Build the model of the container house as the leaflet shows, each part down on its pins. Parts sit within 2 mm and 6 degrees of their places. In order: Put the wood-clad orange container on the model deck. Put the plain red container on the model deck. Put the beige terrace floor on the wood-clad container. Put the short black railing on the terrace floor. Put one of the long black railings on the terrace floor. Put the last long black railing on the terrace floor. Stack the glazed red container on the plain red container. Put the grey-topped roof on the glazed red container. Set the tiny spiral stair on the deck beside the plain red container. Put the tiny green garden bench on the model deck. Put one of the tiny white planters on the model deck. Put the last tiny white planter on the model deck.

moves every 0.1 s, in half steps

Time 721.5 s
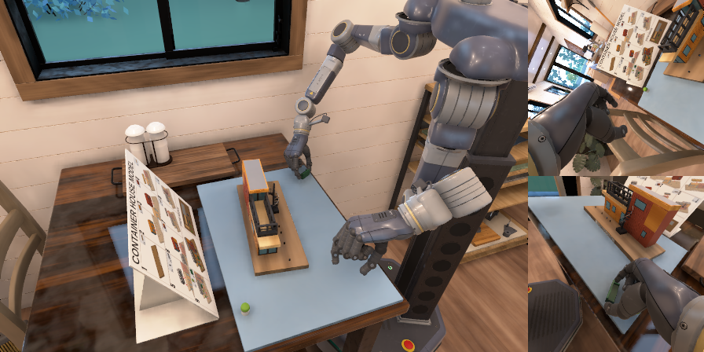C537 R540688504529592474433500426028t515517624i515577625m506544574r490540566l479539560e579588578 L544635357472592474595523478026t515482624i515425625m506456574r490460566l478461559e601647410

Rt500504500i500495500m500499500r499500500l501500500
Rm500500501
Rt500499500i500501500m500500501r500500501l500500501
Rt500503499i501497499l500500499
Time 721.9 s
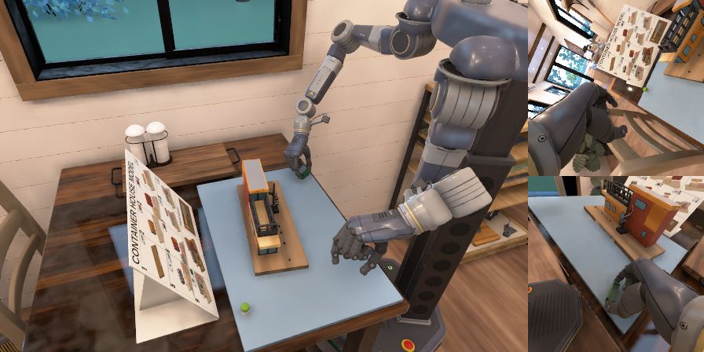C537 R540688504529592474433500426026t515519624i515574625m506543574r490540566l479539560e579588578 L544635357472592474595523478026t515482624i515425625m506456574r490460566l478461559e601647410

Rt500508499i501493499m500500497r500500497l500500497
hold
Rt500508499i500492499m500500497r500500497l501501497
Rt501508499i501491499m500500497r500500497l501501497
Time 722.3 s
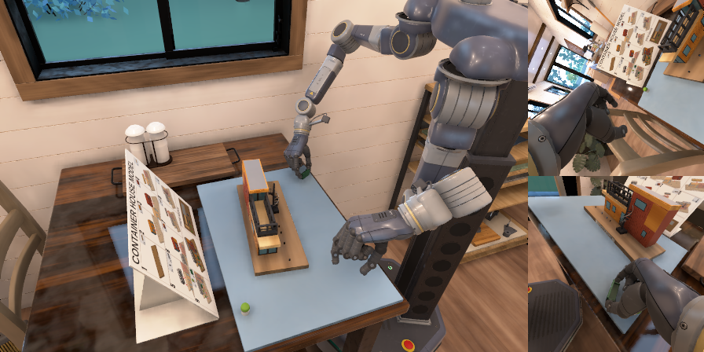C537 R540688504529592474433500426023t515520624i515573625m506544571r490540563l479540556e579588578 L544635357472592474595523478026t515482624i515425625m506456574r490460566l478461559e601647410

Rm500500497
Rm500500497r500500497l500500498
Rm500500497r500500497l500500498
hold
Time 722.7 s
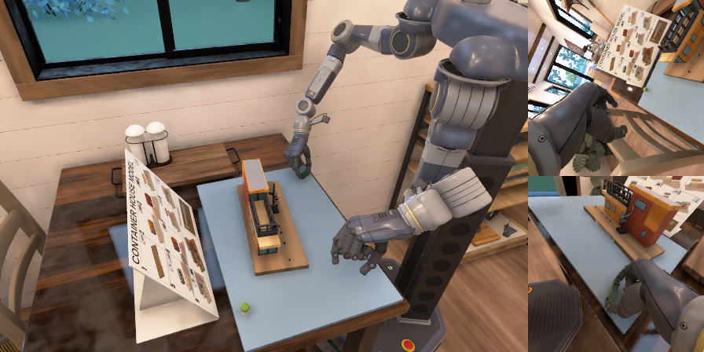C537 R540688504529592474433500426023t515520624i516573625m506544567r490540559l479540553e579588578 L544635357472592474595523478026t515482624i515425625m506456574r490460566l478461559e601647410

Rm500500497r500501497l500501498
hold
R501494499m500500497
R501486499
R500476500m500501498r500501499l500501499e503482506
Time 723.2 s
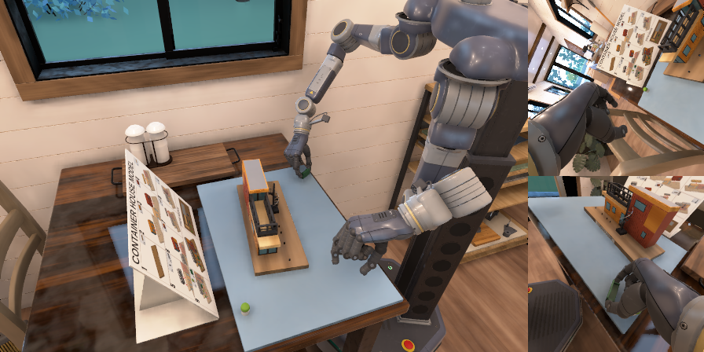C537 R540687504529592474433500426023t515520624i516573625m506544564r490541557l478541552e579587578 L544635357472592474595523478026t515482624i515425625m506456574r490460566l478461559e601647410

R501466501e503478506
R503468500
R501480499r499502499
R501490499
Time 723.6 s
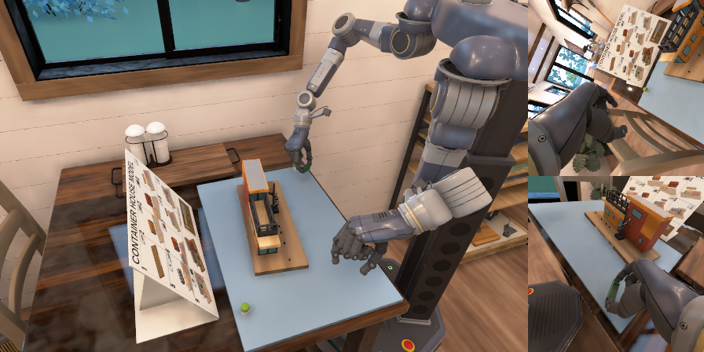C537 R540681505529592474433500426024t515520624i516573625m506545563r490542556l478542551e579582579 L544635357472592474595523478026t515482624i515425625m506456574r490460566l478461559e601647410

L501500499
hold
hold
R500492497
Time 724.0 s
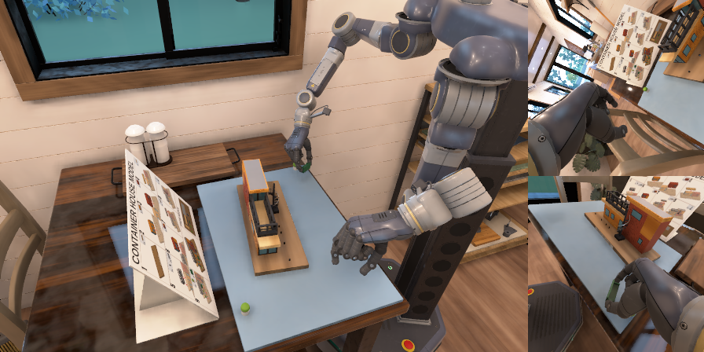C537 R540681504529592474433500426024t515520624i516573625m506545563r490543556l478542551e579582579 L544635357472592474595523478026t515482624i515425625m506456574r490460566l478461559e601647410

R498482490500502500500
R492472473500510500500
R487464455500522500500
R484464444500536500500
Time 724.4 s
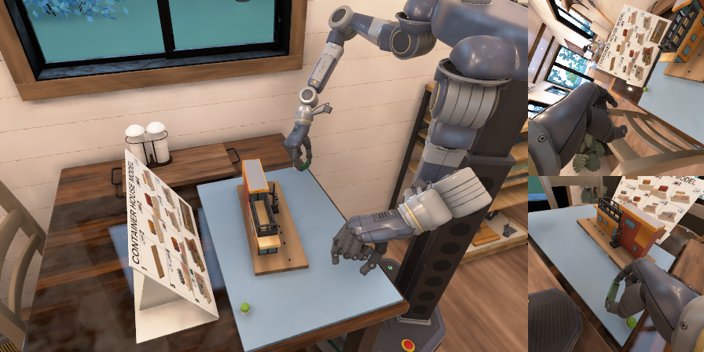C537 R537674497526592470424500435024t515520624i516573625m506545563r490543556l478542551e575577578 L544635357472592474595523478026t515482624i515425625m506456574r490460566l478461559e601647410

R485470440500548500500
R485474443500554500500
R485476445500556500500
R485478448500556500500e452508458 Le500502500
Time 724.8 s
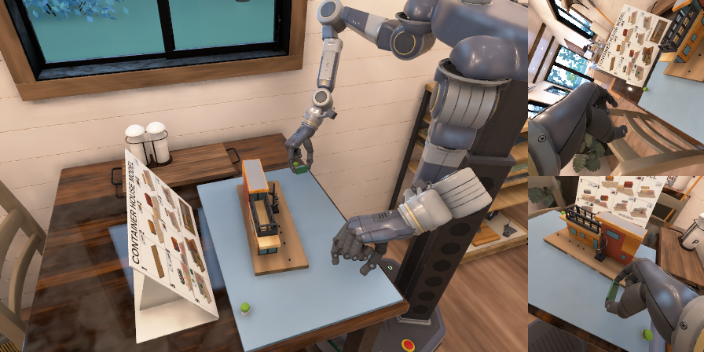C537 R533669484512592462405501470024t515520624i516573625m506545563r490543556l478542551e562569569 L544635357472592474595523478026t515482624i515425625m506456574r490460566l478461559e601647410

R485480451501556501500e472548474
R487484452501556501500e473570470
R487484450501556501500
R485482448501556501500
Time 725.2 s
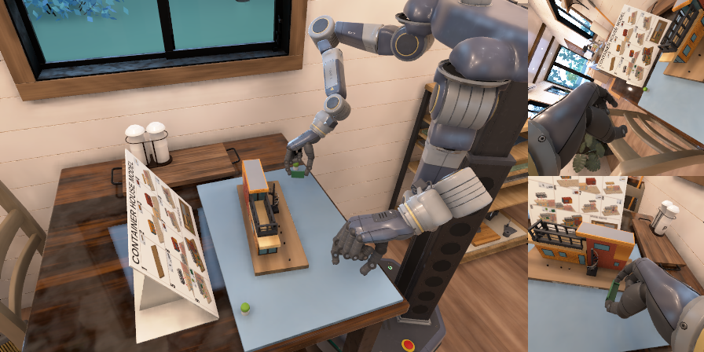C537 R529665473496592461401500512024t515520624i516573625m506545563r490543556l478542551e555581561 L544635357472592474595523478026t515482624i515425625m506456574r490460566l478461559e601648409

R484482447501556501500e456568418
R484484447501556501500e460566408
R485486448500556500500e468564399
R485486448500556500500e476558393
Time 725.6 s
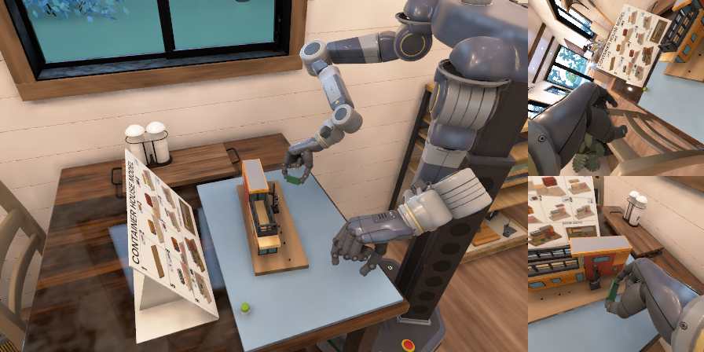C537 R525662461481592466414501552024t515520624i516573625m506545563r490543556l478542551e547596541 L544635357472592474595523478026t515482624i515425625m506456574r490460566l478461559e601647409

R485484445501556501500e481548387
R485486445501554501500e490538384
R485488445501554501500e497528385
R484490444501556501500e503518385
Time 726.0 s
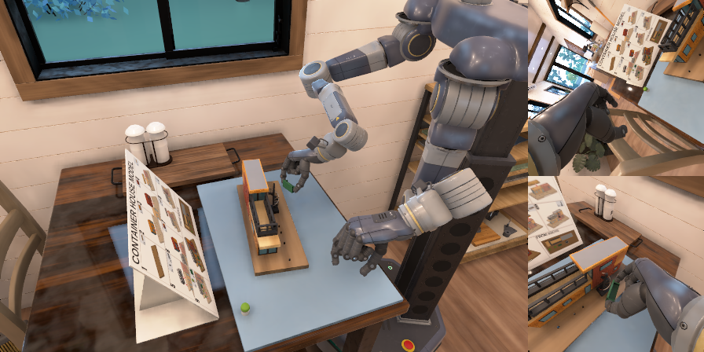C537 R521659449468592478443500582024t515520624i516573625m506545563r490543556l478542551e545605516 L544635357472592474595523478026t515482624i515425625m506456574r490460566l478461559e601647410

R484492441500554500500e508508385
R481498436500550500500e517498382
R477506430500546503500e525490379
R484522444500534503500
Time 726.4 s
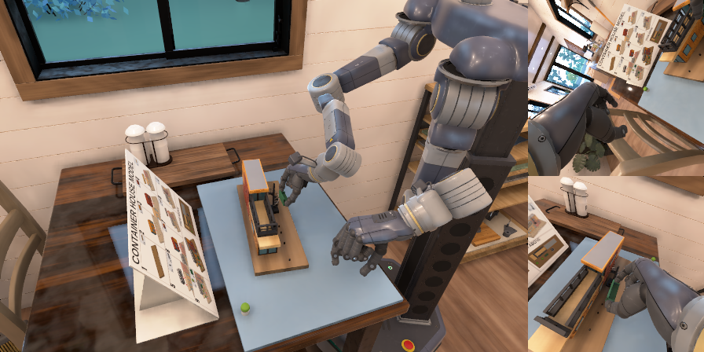C537 R516660435462592492477499597024t515520624i516573625m506545563r490543556l478542551e549605490 L544635357472592474595523478026t515482624i515425625m506456574r490460566l478461559e601647410

R490538464500518500500
R495556485
R499568499
R500564503499500501500
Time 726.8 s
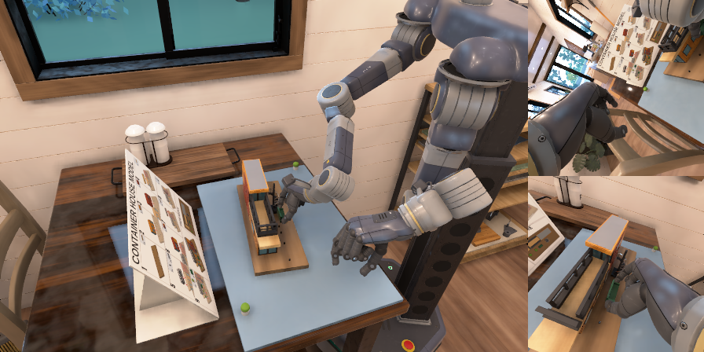C537 R515673431462592494482499598024t515520624i516573625m506545563r490543556l478542551e555608480 L544635357472592474595523478026t515482624i515425625m506456574r490460566l478461559e601647409

R501550501
R501536501
R503526503
R501516501
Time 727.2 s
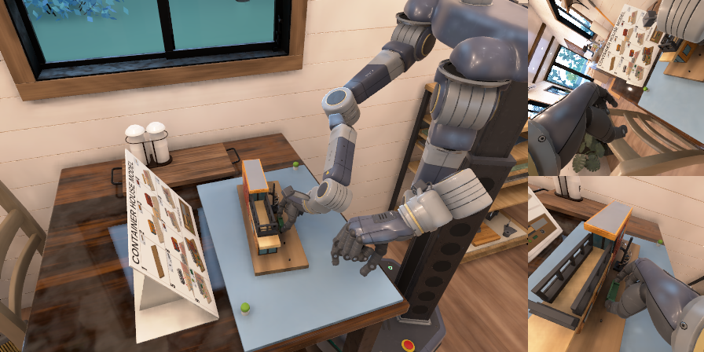C537 R515681431462592494482499598024t515520624i516573625m506545563r490543556l478542551e558611478 L544635357472592474595523478026t515482624i515425625m506456574r490460566l478461559e601647409

R501508501
hold
hold
hold
R502502504
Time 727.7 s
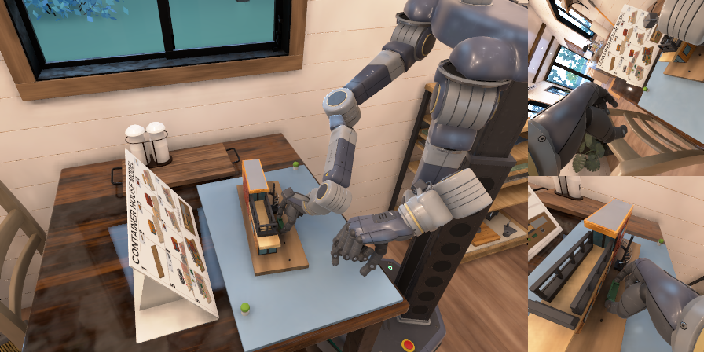C537 R515681431462592493482499598024t515520624i516573625m506545563r490543556l478542551e559611477 L544635357472592474595523478026t515482624i515425625m506456574r490460566l478461559e601647409

R500504506499500501500
R499506504
R500508503t502509499i500492499
R501510501
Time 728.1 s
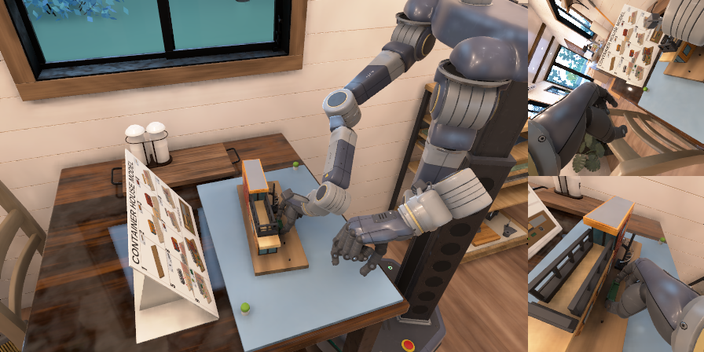C537 R515683432462592493482500598024t516520624i515573626m506545563r490543556l478542551e559612478 L544635357472592474595523478026t515482624i515425625m506456574r490460566l478461559e601647409

R501508501
R503504503
R503504503
hold
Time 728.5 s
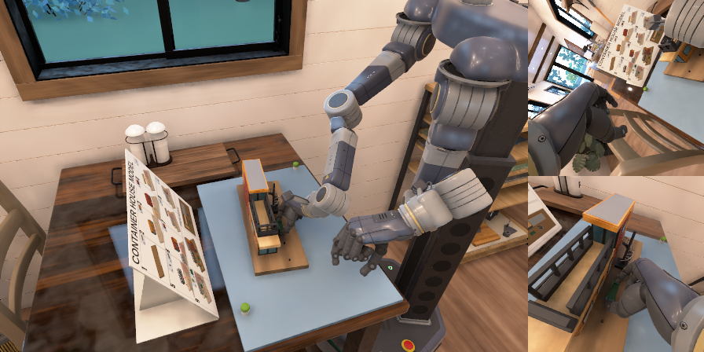C537 R515684432461592493482500598024t517520625i515572626m506545563r490543556l478542551e560612477 L544635357472592474595523478026t515482624i515425625m506456574r490460566l478461559e601647409

hold
Rt499509498i501492498
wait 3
R503500503t499506499i500494499
R501498501t500502500i500498500
Rt500499500i500501500
Rt500498500i500502500
Rt500497500i500503500
Rt500496500i500504500
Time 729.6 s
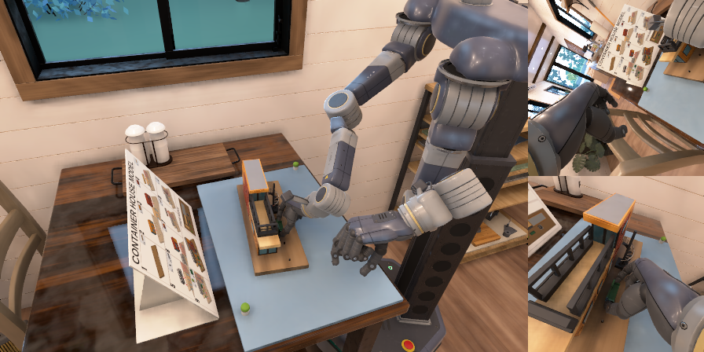C537 R515684432462592493482500598028t516517624i515575625m506545563r490543556l478542551e560612477 L544635357472592474595523478026t515482624i515425625m506456574r490460566l478461559e601647409

Rt499495500i500506500m500499505r500498504l500498504
R503498503i500505500m500498507l500499503
Rm500499509r500498507l501498506 Lt500498500i500502500
R507488504m500500506r500500504l501500503e490492505 L493508505500502500500t500496500i500504500
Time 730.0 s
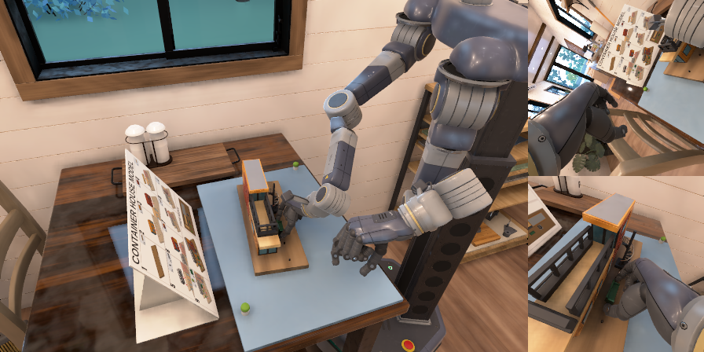C537 R515684432462592493482500598034t516513624i515580625m506543571r490541561l478540556e560612477 L544635357472592474595523478025t515481624i515426625m506456574r490460566l478461559e601647409

R513472504i500501500m500501504r500500504l500500503 L481518509500504500500t500499500i500501500
R519452506l500500502 L468528511497510500500t500496500i500504500
R526434513501498501500m500500502r500500502 L460538514497520500500t500501500i500499500
R524422530501496501500r500500502 L457540514494528500500t500501500
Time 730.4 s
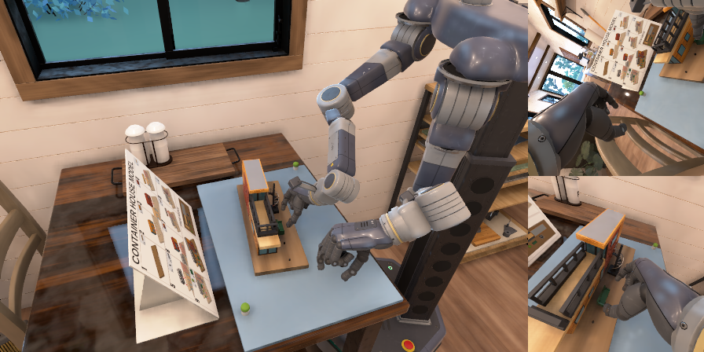C537 R519673434461592493480499598035t516512624i515581625m506543574r490541564l478540558e555610482 L536643359469592476592522467022t515479624i515428625m507456574r490460566l478461559e602647411

R518418552500492500500l501500501e462486574 L457540514492532500500t500501500
R506424573499486501500r500499501e460484594 L457538514490534499500
R496438589499482501500e466486610 L458538516490536499500
R488450598500482503500l500499501e478486616 L460538514489536500500
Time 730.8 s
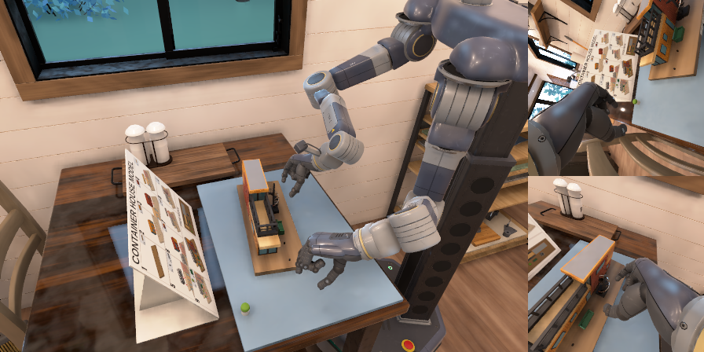C537 R519657450461591487470500595035t516512624i515581625m506543574r490540566l479540559e547607503 L525652362464591478579518442023t515480624i515426625m507456574r490460566l478461559e601647408

R481458600503482503500e487482614 L460538514489536500500
R477466601507482504500e494476606 L459538511489536500500
R476474600513484507500e500470600 L459538511487536502500
R474476599517484505500e505464592 L459538511487534502500
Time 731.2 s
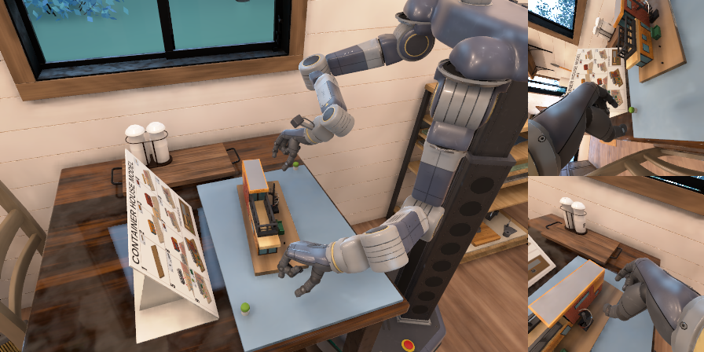C537 R514651472460591488457493590035t516512624i515581625m506543574r490540566l478539560e545602527 L516660364458589481560512421023t515480624i515426625m507456574r490460566l478461559e598647402

R474478599520486505500e509460585 L460538514486534503500
R474482599520486505500e515456584 L461538513486534503500
R473484600520486505500e520452581 L459540511486534506500
R473490603519486504500e530454582 L459540511487530505500
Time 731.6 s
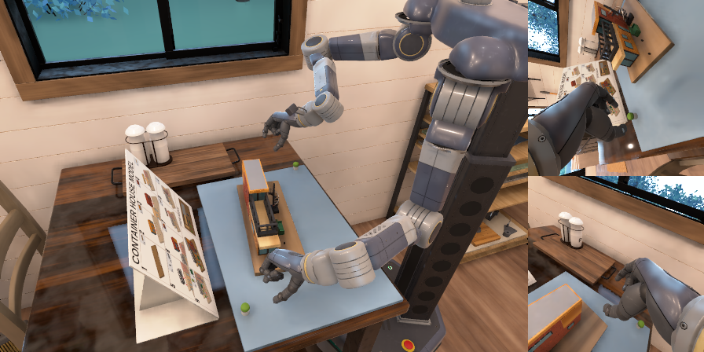C537 R507647494458590497448478583035t516512624i515581625m506543574r490540566l478539560e548593546 L506670367451586484537504407023t515480624i515426625m507456574r490460566l478461559e594646396

R474498601514488502500e539456582 L461540510489524503500
R478508586509492502500e538468565 L466536507492516503500
R484518561504494501500e530482544 L470532505494508503500
R491520536 L479526502
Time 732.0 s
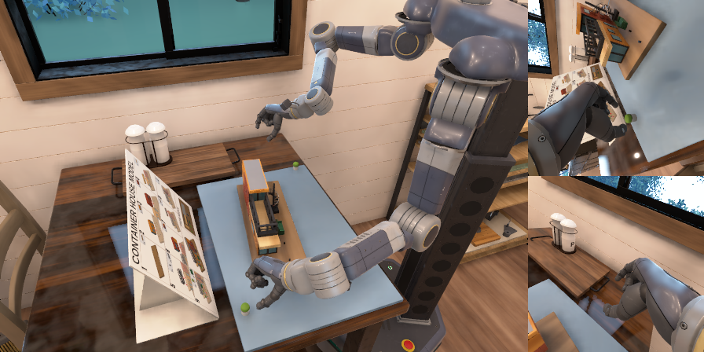C537 R502650511457590500443473578035t516512624i515581625m506543574r490540566l478539560e556586560 L498678368448584485527500404023t515480624i515426625m507456574r490460566l478461559e590644392

R496516516 L487520499
R502510504 L493512496
R503506500 L497506497
L500502500e502498491
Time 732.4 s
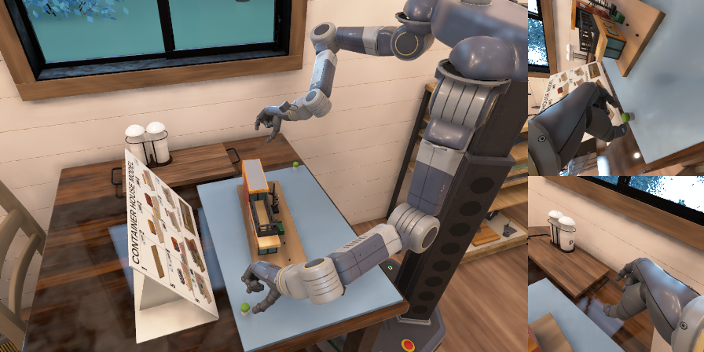C537 R502652512457590500443473578035t516512624i515581625m506543574r490540566l478539560e557587561 L496680368448584485527500404023t515480624i515426625m507456574r490460566l478461559e589644391

hold
hold
hold
R501500501
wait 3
L507498504500502500500t500498500i500501500
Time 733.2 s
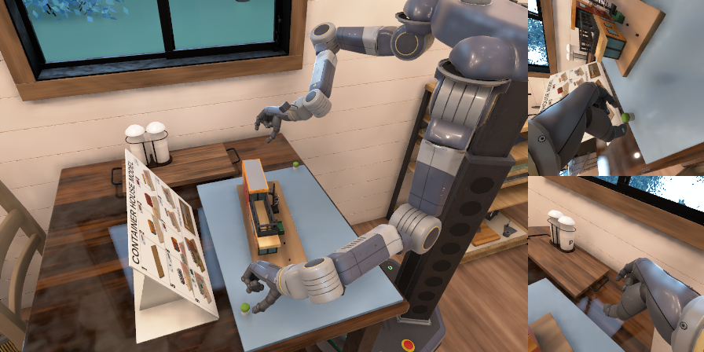C537 R502652512457590500443473578035t516512624i515581625m506543574r490540566l478539560e557587561 L496680368448584485527500404023t515480624i515426625m507456574r490460566l478461559e589644390

L510498507t501493499i501506499m500500499r500500499l501500499
L504504504t500497500i500502500m499500500r499500500l501500500
L496514499t500493499i500507499m500500498r500500499l500500499
L486524495t499502500i499499500m500500501r500500501l500500501
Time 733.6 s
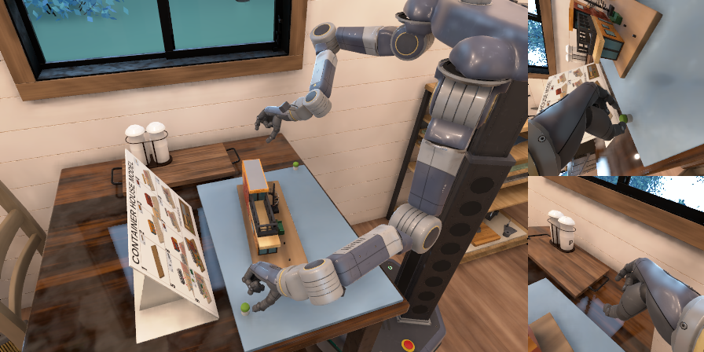C537 R502652512457590500443473578035t516512624i515581625m506543574r490540566l478539560e557587561 L496682368448584485527500404015t515474624i515431625m506456573r490460565l479461559e590644390

L481530494t500503500m500500501
L484526496i500497501
L489518498
L493512499
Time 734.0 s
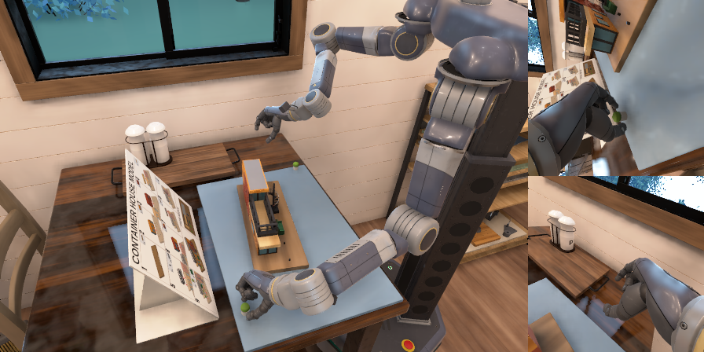C537 R501652512457590500443473578035t516512624i515581625m506543574r490540566l478539560e557587561 L492688367448584485527500404020t515478624i515428626m506456574r490460566l479461560e587643388

L496506499500500500500
L500502500
hold
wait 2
Lt500492501i500509500
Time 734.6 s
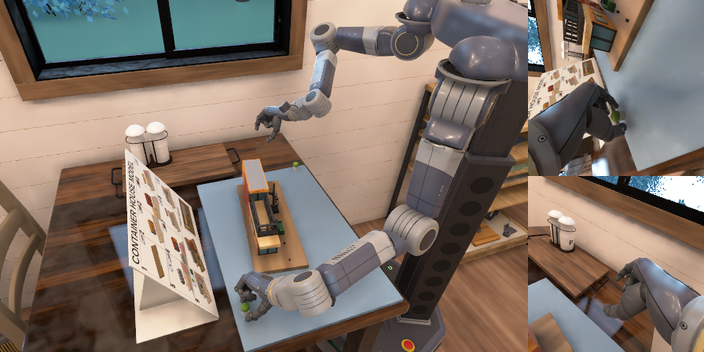C537 R502652512457590500443473578035t516512624i515581625m506543574r490540566l478539560e557587561 L492689367448584485527500404020t515478624i515429626m506456574r490460566l479461560e587643388

Lt500488500i500513500
Lt500491500i500509500
Lt500494498i500506498m500500499r500500499l500500499
Lt501492497i502509496m500500497r500500497l501500497
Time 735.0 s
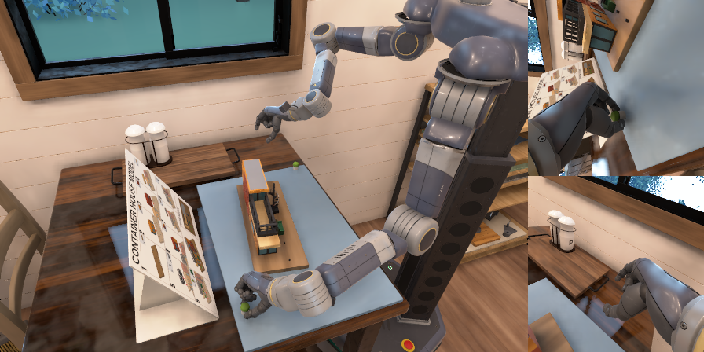C537 R502652512457590500443473578035t516512624i515581625m506543574r490540566l478539560e557587561 L492689367448584485527500404008t515470624i515438626m506456574r490460566l479461559e587643388

Lt501491497i502510496
Li501509498m500500497r500500497l501499497
Li501508498m500500497r500500497l501500497
Lm500500497r500500497
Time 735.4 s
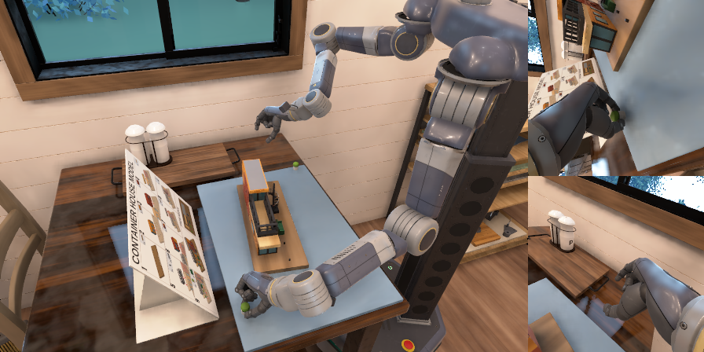C537 R502652512457590500443473578035t516512624i515581625m506543574r490540566l478539560e557587561 L492689367448584486527500404007t515469624i516438625m506456570r490460562l479461556e587643388

Lm500500497r500500497l500500498
hold
Lm500500497r500499497l500500498
hold
Lm500500497r500499498l500499498
hold
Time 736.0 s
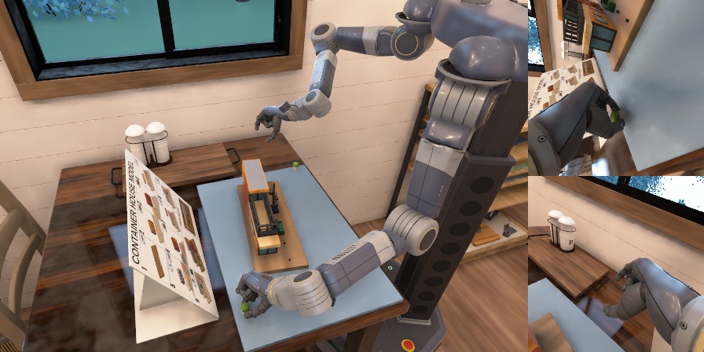C537 R502652512457590500443473578035t516512624i515581625m506543574r490540566l478539560e557587561 L492689367448584485527500404007t515469624i516438625m506456565r490459558l479460552e587643388

L501494501m500500497r499499498
L501484501
L501474501m500499498r500499499l500499499
L501466499
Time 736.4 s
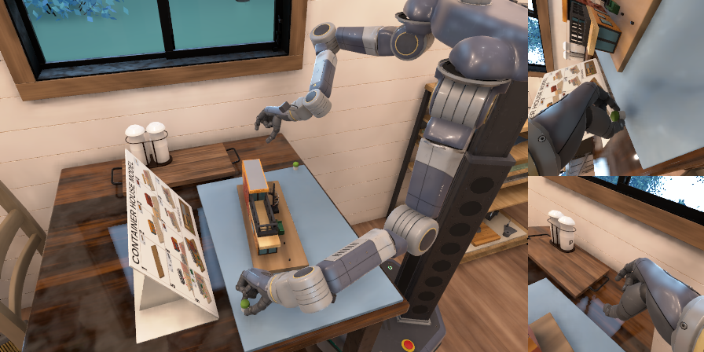C537 R501652512457590500443473578035t516512624i515581625m506543574r490540566l478539560e557587561 L492685367448584485527500404008t515469624i516438625m506455562r490458556l478459551e587643388

L501468499r500498499l500499499
L501480501
L501490501
hold
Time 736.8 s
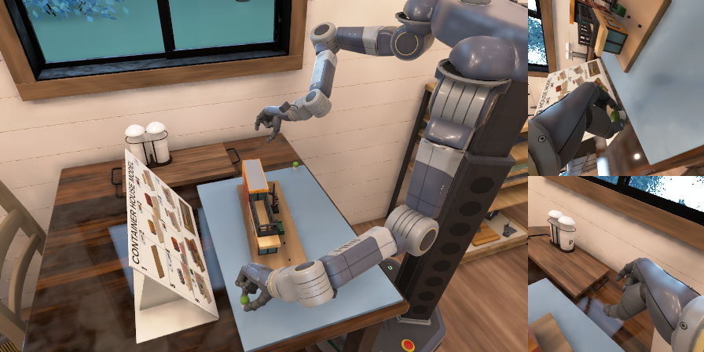C537 R502652512457590500443473578035t516512624i515581625m506543574r490540566l478539560e557587561 L492681367448584485527500404008t515469624i516438625m506455562r490457556l478458551e586643387

hold
hold
L503482503
L504462504500502500500
L510442512500508500500
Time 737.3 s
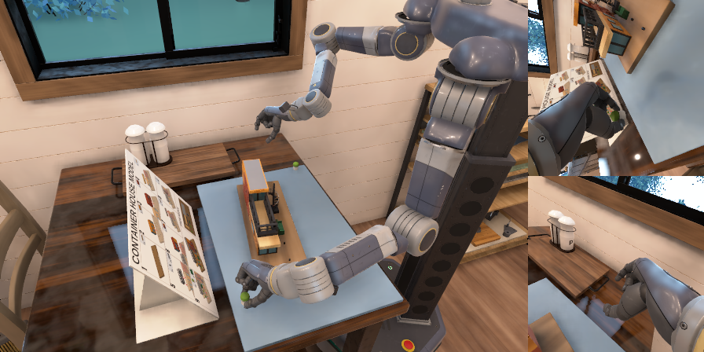C537 R501652512457590500443473578035t516512624i515581625m506543574r490540566l478539560e557587561 L492678367448584486526500403008t515469624i516438625m506455562r490457556l478458551e586643387

L516430523500514500500
L523426540500522500500
L530426555500528500500
L537436567501532501500
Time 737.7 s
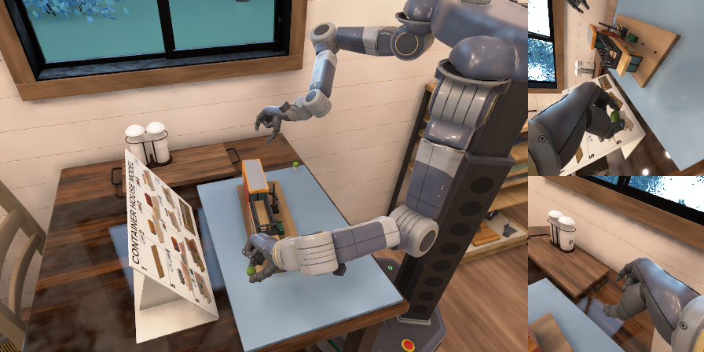C537 R502652512457590500443473578035t516512624i515581625m506543574r490540566l478539560e557587561 L497662376446584494511500401008t515469624i516438625m506455562r490457556l478458551e586642386

L541448573501534501500
L544458579500536500500
L547464582501534499500
L547474585501534499500
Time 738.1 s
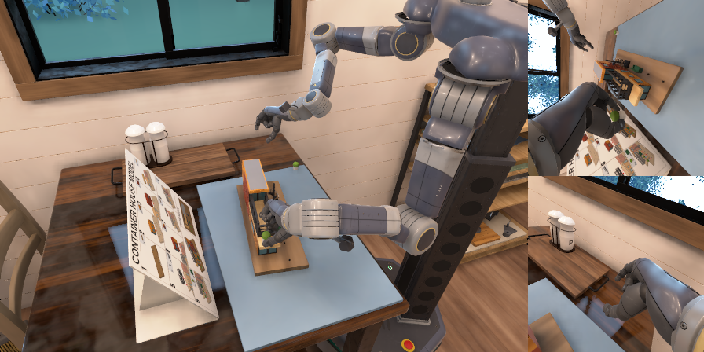C537 R502652512457590500443473578035t516512624i515581625m506543574r490540566l478539560e557587561 L506652393446584508486500401008t515469624i516438625m506455562r490457556l478458551e586643389

L546486586500534500500
L546506583500534500500
L544528576503532500500
L533558558503528500500
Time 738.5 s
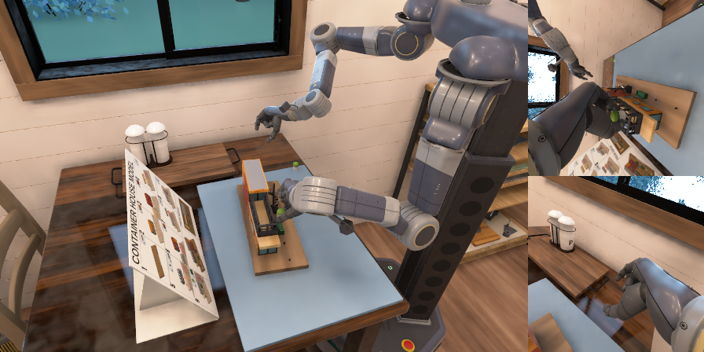C537 R502652512457590500443473578035t516512624i515581625m506543574r490540566l478539560e557587561 L515653412450584521461500408008t515469624i516438625m506455562r490457556l478458551e590645394

L523582540500522500500
L512588522500514500500
L505580507
L503566500
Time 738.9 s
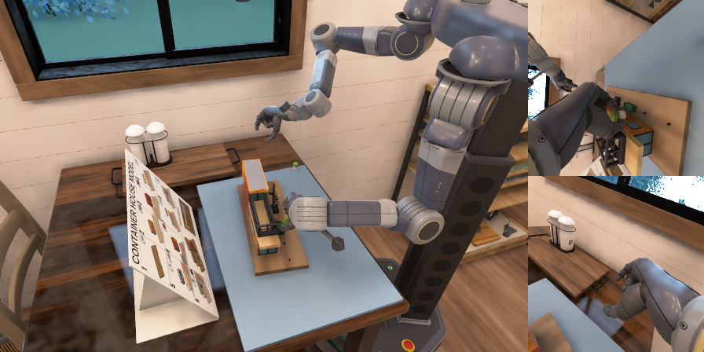C537 R502652512457590500443473578035t516512624i515581625m506543574r490540566l478539560e557587561 L518671418453584527451500413008t515469624i516438625m506455562r490457556l478458551e596647400

L503552497
L501536499
L501524499
L500516500t502491498
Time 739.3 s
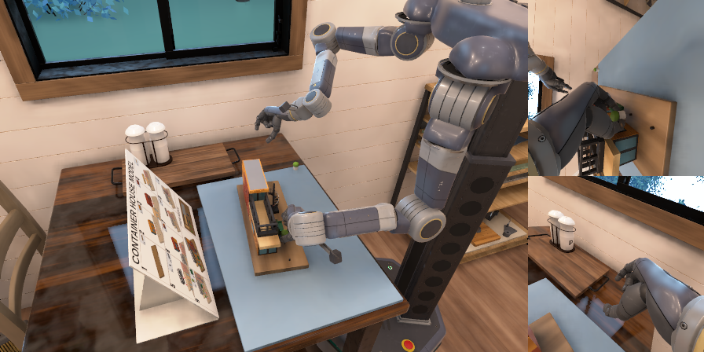C537 R502652512457590500443473578035t516512624i515581625m506543574r490540566l478539560e557587561 L518680418453584527451501413008t515469624i516438625m506455562r490457556l478458551e598647402

L497510503
L497502503
L499500501
hold
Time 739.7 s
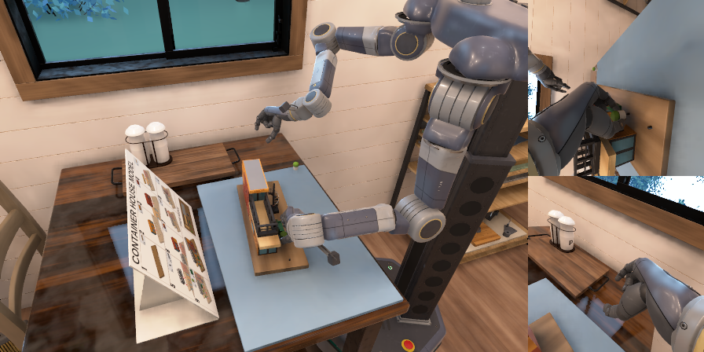C537 R502652512457590500443473578035t516512624i515581625m506543574r490540566l478539560e557587561 L517682418453584527451500413008t516469624i516438625m506455562r490457556l478458551e597647401

hold
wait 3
L504500498
L507502495
L506506497
